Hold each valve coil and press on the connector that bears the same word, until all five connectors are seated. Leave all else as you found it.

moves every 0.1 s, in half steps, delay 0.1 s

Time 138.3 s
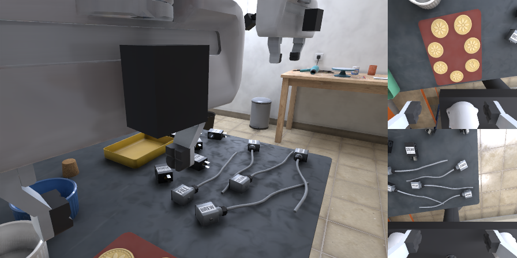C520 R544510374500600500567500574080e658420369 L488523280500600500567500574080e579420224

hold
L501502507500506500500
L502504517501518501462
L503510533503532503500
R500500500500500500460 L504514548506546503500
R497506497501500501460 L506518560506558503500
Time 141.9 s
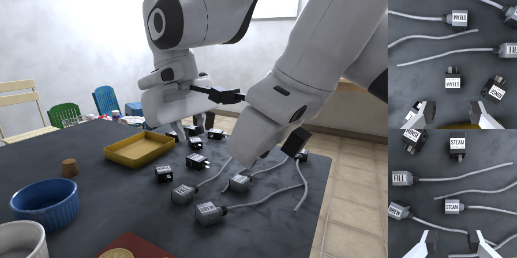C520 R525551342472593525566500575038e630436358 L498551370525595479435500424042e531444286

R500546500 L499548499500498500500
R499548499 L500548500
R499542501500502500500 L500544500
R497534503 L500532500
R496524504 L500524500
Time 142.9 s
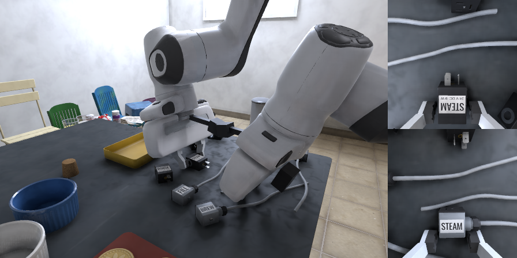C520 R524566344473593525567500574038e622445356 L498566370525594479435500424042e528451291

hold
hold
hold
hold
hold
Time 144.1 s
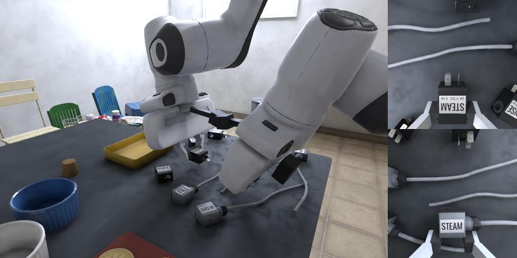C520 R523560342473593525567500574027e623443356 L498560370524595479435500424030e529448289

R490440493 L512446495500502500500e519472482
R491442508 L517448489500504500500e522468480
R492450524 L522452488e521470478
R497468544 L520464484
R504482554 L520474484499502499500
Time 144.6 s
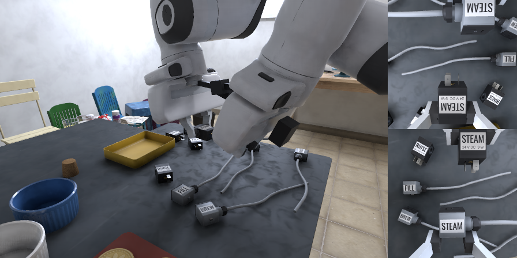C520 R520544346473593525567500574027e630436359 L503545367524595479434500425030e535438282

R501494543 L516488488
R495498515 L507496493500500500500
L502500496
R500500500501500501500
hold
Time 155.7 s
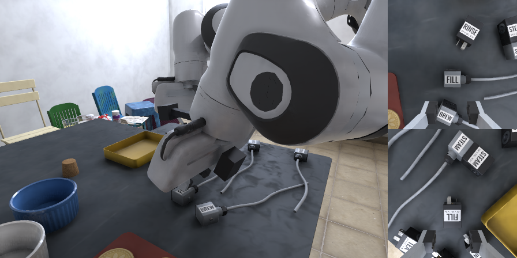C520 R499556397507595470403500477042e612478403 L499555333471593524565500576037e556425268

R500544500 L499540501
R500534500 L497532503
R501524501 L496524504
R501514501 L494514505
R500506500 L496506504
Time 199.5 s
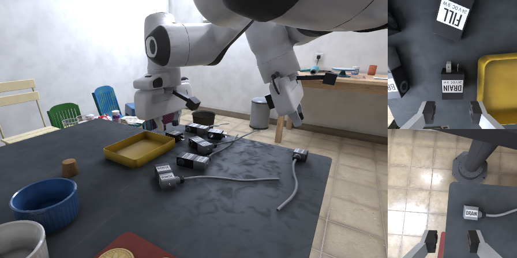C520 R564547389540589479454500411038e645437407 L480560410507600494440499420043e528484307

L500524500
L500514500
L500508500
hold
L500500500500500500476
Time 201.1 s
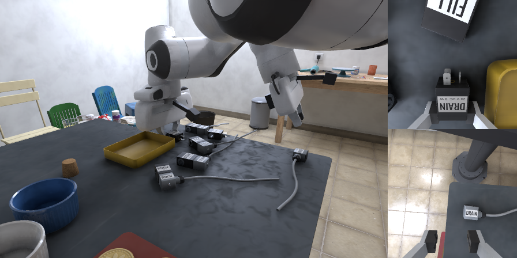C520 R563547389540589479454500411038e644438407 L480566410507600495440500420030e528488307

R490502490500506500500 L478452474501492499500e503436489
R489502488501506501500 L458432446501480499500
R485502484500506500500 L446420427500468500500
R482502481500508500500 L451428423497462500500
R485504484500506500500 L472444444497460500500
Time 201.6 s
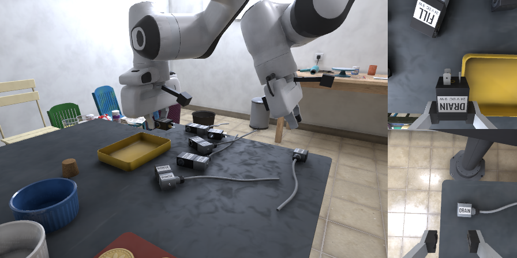C520 R560548385539589477449500414038e642440407 L471550398508600497456501410030e527464299

R488504487500506500500 L494460470499460499500
R489504491 L507482490499470499500
R492502491499504501500 L509498498499482501500
L506502500499492501500
hold
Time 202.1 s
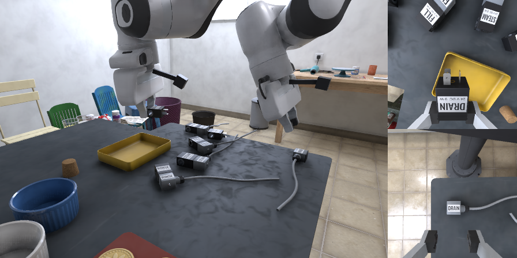C520 R557548382538589474444500417038e640441407 L470544391508600498483500401030e529457296

hold
R500500500
hold
hold
R500514500
R499528499
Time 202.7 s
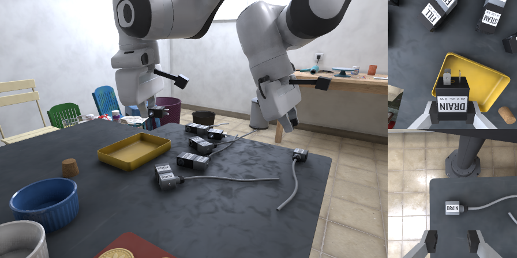C520 R557549382538589474444500417038e640441407 L470543391508600498483500401030e529457296

R500540500
R500546500
R500548500
R501542499
R506532497501500501500
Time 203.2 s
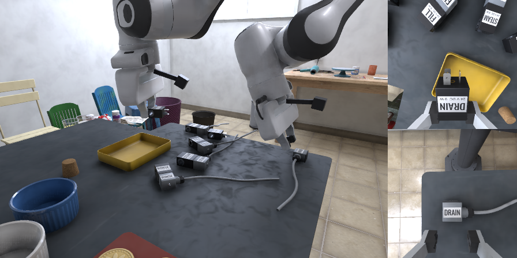C520 R557561382538589474444500417038e636446410 L470544391508600498483500401030e529457296

R506524495
R506514495
R506508497
L500500500
R500500500
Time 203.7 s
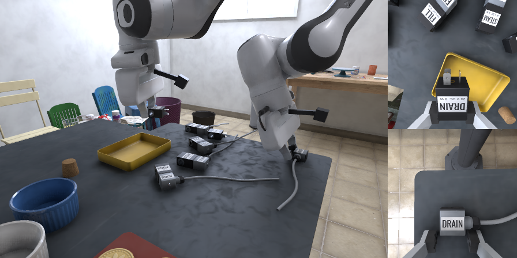C520 R558566381538589475444500417038e634449411 L470544391508600498483500401030e529457296

R500500500500500500478
hold
R500500500
hold
hold
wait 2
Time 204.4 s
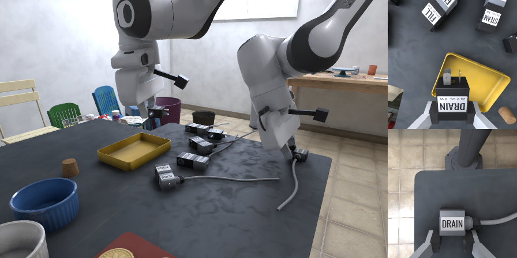C520 R558566381538589475444500417027e634449411 L470544391508600498483500401030e529457296

hold
R500486500 L509496492500490500500
R500470500 L521492481500480500500
R500450500 L534482469500470500500
R500438500 L543478461500460500500
R500430500500502500500 L549476452500454500500
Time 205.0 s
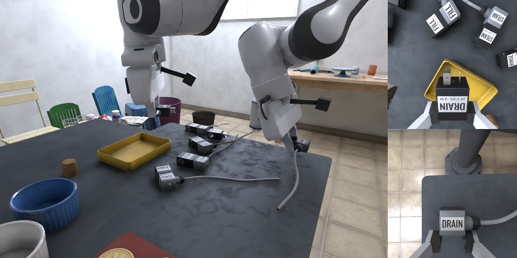C520 R558555381537589475444500417027e639443408 L477541385509600501507500400030e535447291

R496432498499506499500 L553474451500452500500
R480448499499518499500 L554474450499450499500e546444455
R463466501499534499500 L554476450497448500500
R449484501499548499500 L556484448497448500500
R441496501500556500500 L554492447497450500500
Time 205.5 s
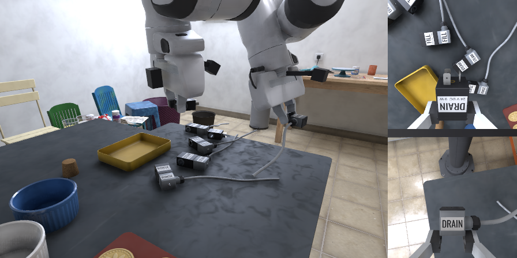C520 R551543381530589466425500434027e641440406 L492534371507600505555501416030e546432278

R435502500500560500500 L553500448499450499500
R433500502500560503500 L556506448499448499500
R433500502500560503500 L554514450499448501500
R434500499500560503500 L554520453499450501500
R434502493501558501500 L552526462499454499500
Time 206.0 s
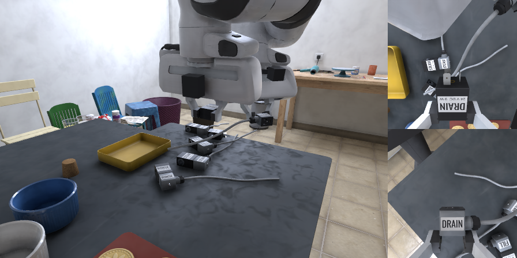C520 R533543381507589455401501487027e636443407 L507537357503600508589501455030e552424264

R440500488501554501500 L548526472499460499500
R454500483500542503500 L537526487499470499500
R468502483500526503500 L526522498499480499500
R481502485501512501500 L513516505
R493500487 L505510509
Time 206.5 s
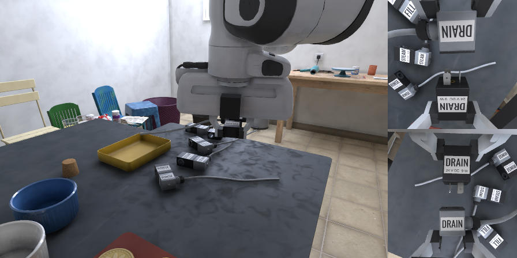C520 R521543377491589455402501520027e633445404 L516543353502600508598500479030e554423263

hold
L501502501501500501500
hold
hold
hold
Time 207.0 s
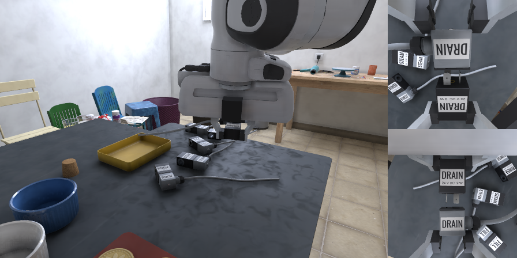C520 R521543376491589456402500520027e632445403 L516544354502600508598500478030e554424265

R499500499
R500502497 L500498503
R499502496
R499500496 L501500504
R499500496 L501500504
R499500496 L503500506
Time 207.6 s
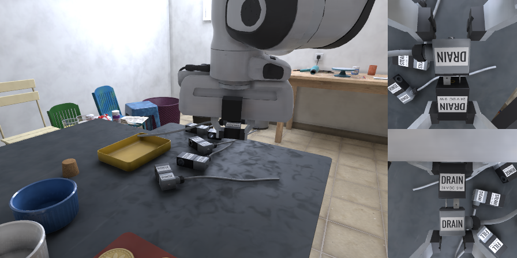C520 R521543375491589456402500520027e632445403 L517544355502600508598500479030e554424265

R499500493 L501498507
L502498509
hold
R499500490
R499500490
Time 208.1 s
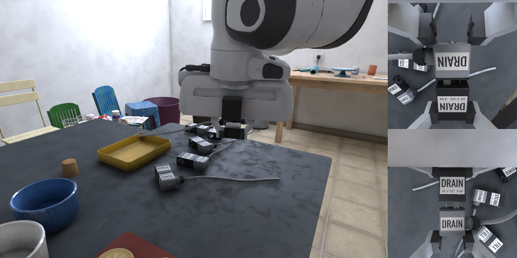C520 R521543375491589456402500521027e632445403 L517544356502600508598500479030e554424266

hold
hold
R499500490 L501498507503500500500
R498500489497500500500 L504498510
R498500486496500501500 L504498513503500500500
R496500481 L505498514
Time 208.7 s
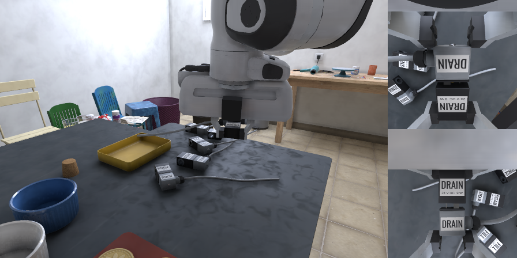C520 R521543375490589456402500521027e632445403 L517544356502600509598500479030e554424266

R498498477496498501500 L505498514504502499500
R498498474494498500500 L505498514506502500500
R497500473494498500500 L506496516506502500500
R495500472496498501500 L506496516506502500500
R497500473496498501500 L508494517506502500500
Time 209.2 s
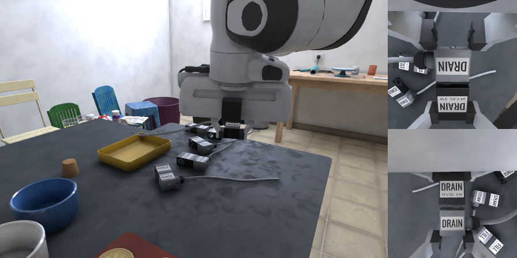C520 R520543375490588454402500522027e632445404 L517545357503599511598500480030e554424266

R498500474493498501500 L506494516
R499502482497498500500 L505496509
R500502489 L504496504
R502502493501498499500 L501496499500502500500
R501502499 L500496497499502501500
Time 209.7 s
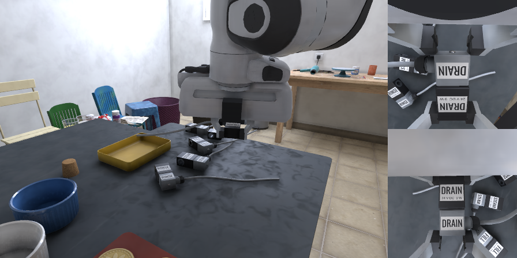C520 R520543374489587452402500521027e632446404 L517544357503599513598500480030e554424266

R501502501 L500496494499502501500
R503502506503498500500 L499498496
hold
R501502507501500499500
hold
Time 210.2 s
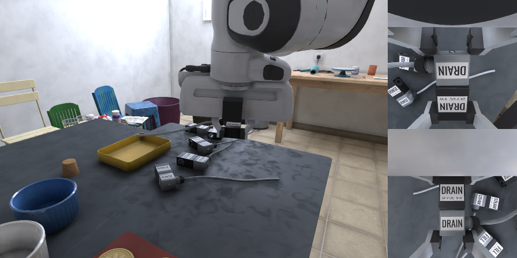C520 R521543374490588453402500521027e632445404 L517544356502599511598500479030e554424266

L499498496
hold
R501502504 L499498499
R500504503501500499511 L500498500
L500498500
hold
R501502501
R501502501500500500500
R500500500 L500500500
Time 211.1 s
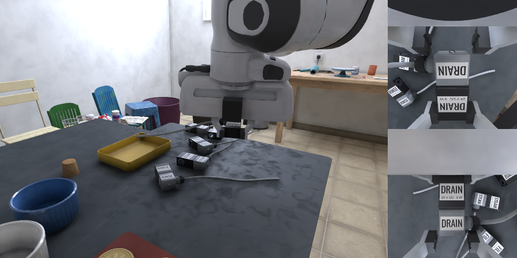C520 R521543374490588453402500521038e632445404 L517544356502599512598500479030e554424265

hold
R501498507 L499500496
R505496514 L496500493500502500500
R508492523 L492500497500510500500
R509490527 L486500508500522500500
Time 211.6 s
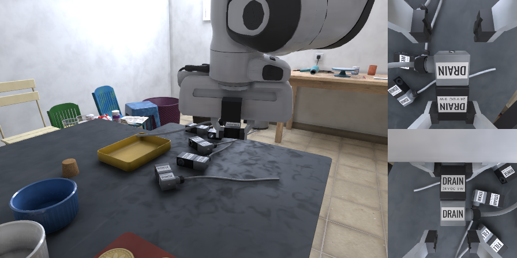C520 R521543376490588453402500521038e632445404 L516544356503599512597500477030e554424265

R514486533 L475498529499540501500
R518484538500500500540 L468498548497552500500
R524480543500500500540 L467500558497558500500
R529478544500500500540 L465500559501562501500e488530549
R532476544500500500540 L465498559501562501500
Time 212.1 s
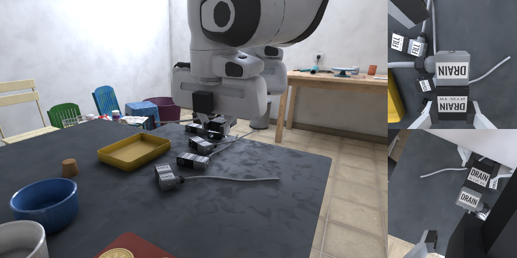C520 R527537388490588453402500521038e640440406 L507544368507600507572499431030e550430276

R534476545499500499540 L466498561501562501500
R534476548499500499525 L464500561501562501500
R536476548 L464500561501564501500
R535476547 L464500561501564501500
R532478544 L465500559501562501500
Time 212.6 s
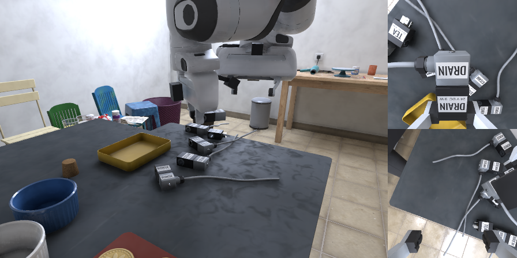C520 R536531400490588453402500521078e647436406 L499544384508600501523499403030e544439287

R527480538 L465500559501562501500
R523484533 L464500561501562501500
R519488523 L464500561501562501500
R513490518 L464500561503562500500
R507494510 L465502559503560500500
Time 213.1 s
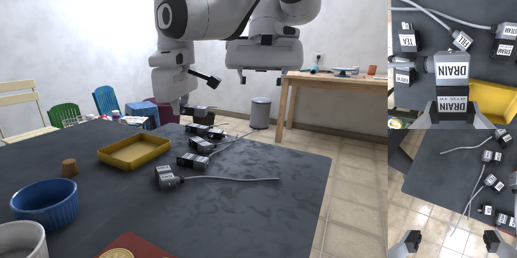C520 R543527409490588453402500521080e653432405 L489544401506600496461499408030e535455297

L467506555503554500500
L476520542501542501500
L485536528501528501500
L494552514
L496562504500502500500
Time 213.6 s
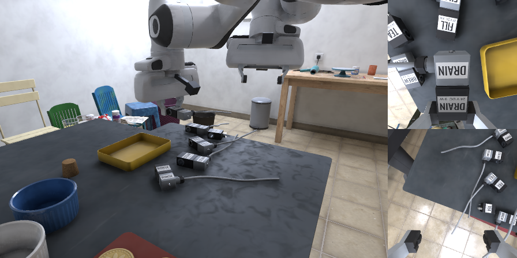C520 R543526410490588453402500521080e654432404 L482550412504600495427500432030e529478306

L499562501
L501556501
L501542501
L500528500501502501510
L500514500501502501507
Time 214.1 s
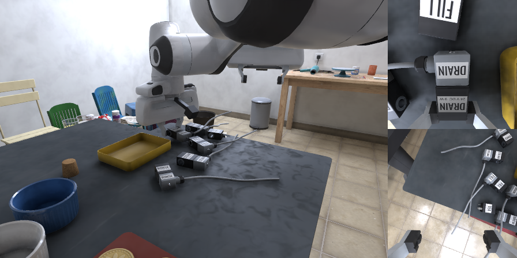C520 R543526410490588453402500521080e654432404 L481565412504600495427500432030e528488307

L501504499500500500500
hold
L500500500
hold
hold
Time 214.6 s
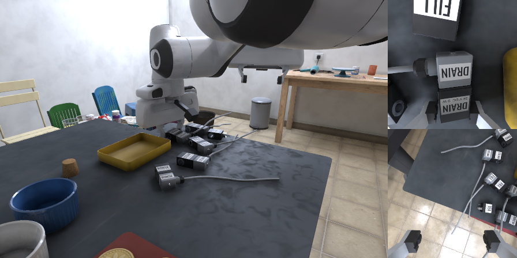C520 R543526410490588453402500521080e654432404 L481566412504600495427500432037e528488307

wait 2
L500488500
L501476499
L500456494e509458495
L499442484500500500540e510440490
L497430476500500500540
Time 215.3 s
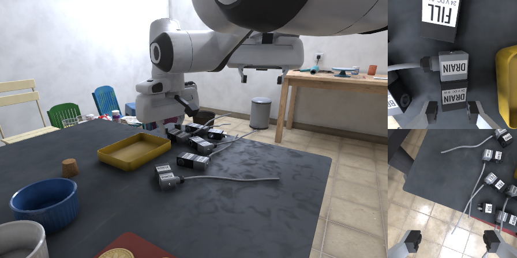C520 R543526410490588453402500521080e654432404 L482561411504600495427500432037e528483307

L497428467500500500540
L499426463500500500540
L500426465500500500540
L497432465499500499528
L497440467
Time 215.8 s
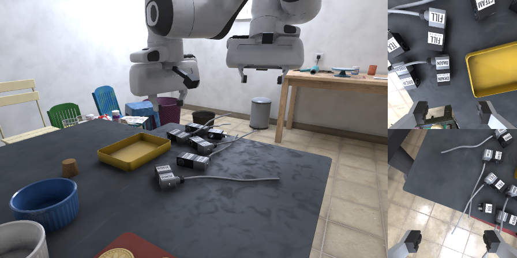C520 R543526410490588453402500521080e654432404 L481541403504600496427500432073e531461299

L500454476
L501470486
L502488493
hold
hold
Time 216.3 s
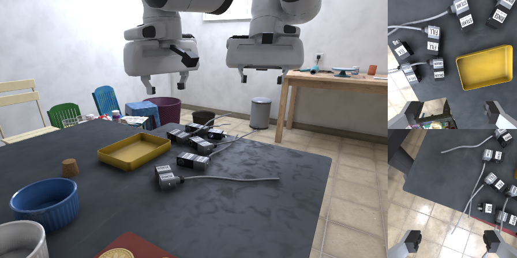C520 R543526410490588453402500521080e653432404 L481530397504600496427500432080e532452294

hold
hold
L499500501
hold
hold
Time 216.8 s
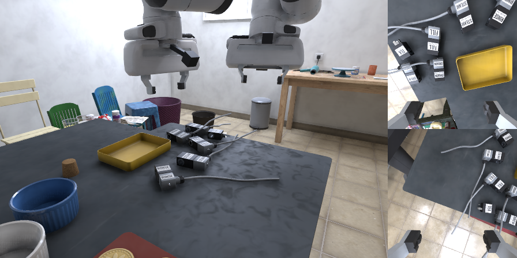C520 R543526410490588453402500521080e654432404 L481530397505600495426500432080e532453294

hold
hold
hold
hold
hold
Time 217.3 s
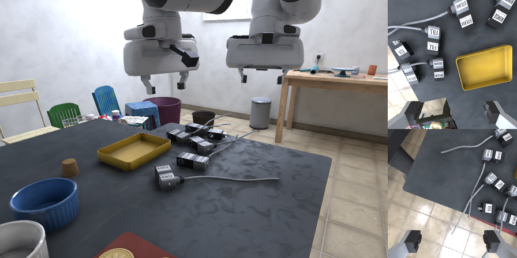C520 R543526410490588453402500521080e654432404 L481530397504600495426500432080e532453294

hold
hold
hold
hold
hold
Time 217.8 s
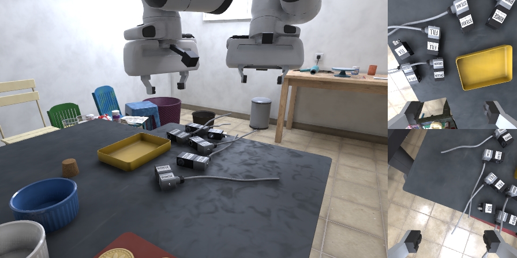C520 R543526410490588453402500521080e654432404 L481530397504600495426500432080e532453294

done
